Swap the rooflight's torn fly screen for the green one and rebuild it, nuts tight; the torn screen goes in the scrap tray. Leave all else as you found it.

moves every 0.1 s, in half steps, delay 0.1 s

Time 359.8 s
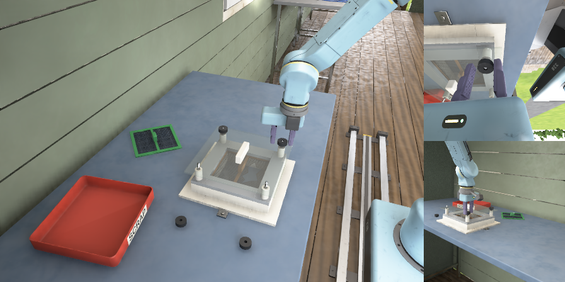C536 R550627420500600500596500471035e603515406

R489500488500612500500
R485500490501614497500
R484500493501616497500
R484500495500618500500
R482500501500618500500e470496480
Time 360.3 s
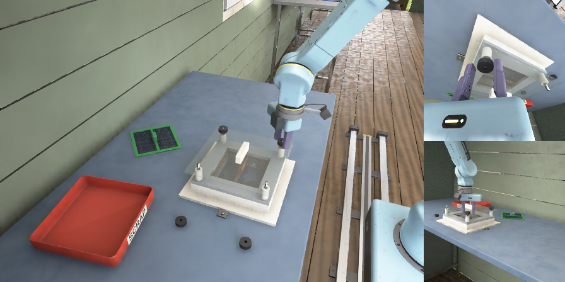C536 R547627417500600500522500403035e593512397

R482500505502618499500e471500482
R484500509502616499500e469500481
R487500510500616500500e469500481
R489500513499620498500e470502483
R493500516499620498500
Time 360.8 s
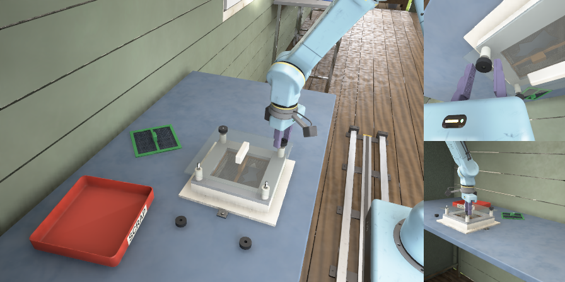C536 R543627418499600500423500436035e585511392

R497500515500616500500
R501500518502616499500
R504500516501616497500
R508500514499618498500
R511500515500618500500
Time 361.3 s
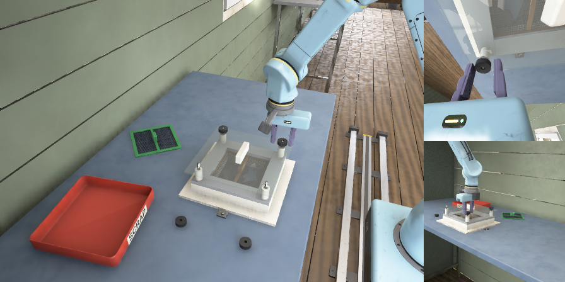C536 R542627422500600500409500541035e578512386

R513500511500618500500
R515500505500618500465e484500484
R512500500500586500500
R507500496500538500500
R502500495
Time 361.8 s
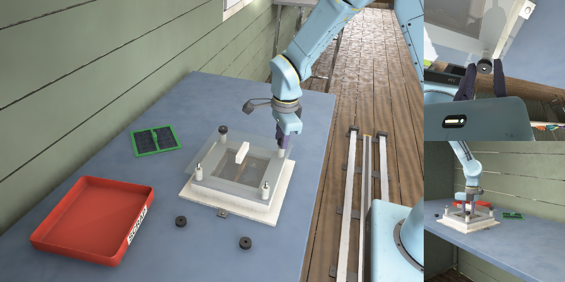C536 R545627425500600500488500599030e573512382

hold
hold
R495500498500450500500
R489500497500400500500
R490500494501382502500
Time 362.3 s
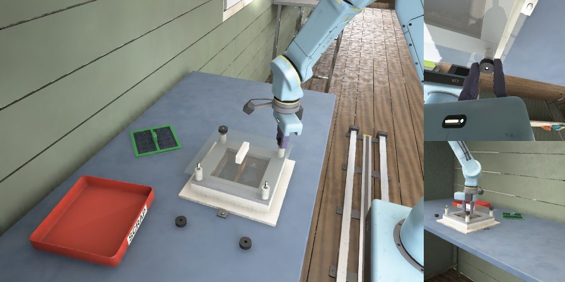C536 R545627424500600499478500598026e573512382

R492500493501382502500
R493500492501382502500
R495500491501380502500
R498500492501380502500e530500524
R500500491499380503500
